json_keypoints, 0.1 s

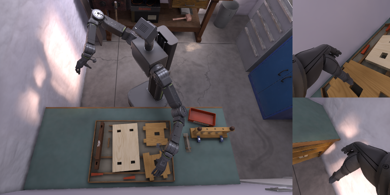R 533 -168 250, 0 0 -100, 100 0 0, 81, tips 13 -10 103, 18 89 104, 3 90 105, -11 90 102, -24 88 86. L 437 709 136, 32 -7 -95, -76 -62 -21, 81, tips 13 8 104, 18 -86 105, 3 -87 105, -10 -88 102, -24 -86 87. Base. Camera 551 677 1306, -26 -34 -90, -84 53 5
{"right": {"points": [533.1, -167.4, 370.5, 482.6, -167.7, 250.5, 583.2, -167.6, 250.4], "thumb": [12.5, -10.3, 103.3], "index": [17.8, 89.0, 104.3], "middle": [3.3, 89.6, 105.3], "ring": [-10.6, 89.9, 102.2], "little": [-23.7, 87.8, 85.8]}, "left": {"points": [398.7, 716.7, 249.6, 398.6, 677.7, 125.4, 475.0, 739.6, 146.7], "thumb": [12.6, 8.1, 104.0], "index": [17.7, -85.9, 105.3], "middle": [3.4, -87.3, 105.5], "ring": [-10.5, -87.7, 102.2], "little": [-23.7, -85.8, 86.8]}, "base": [0.0, 0.0, 0.000]}

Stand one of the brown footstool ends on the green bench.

{"right": {"points": [533.1, -167.9, 370.3, 482.7, -168.0, 250.4, 583.3, -168.0, 250.3]}, "left": {"points": [398.7, 745.2, 209.8, 391.7, 702.7, 87.1, 460.1, 775.6, 99.2], "thumb": [12.6, 8.2, 104.3], "index": [17.7, -86.7, 105.4], "middle": [3.4, -87.9, 105.2], "ring": [-10.6, -87.1, 102.1]}}
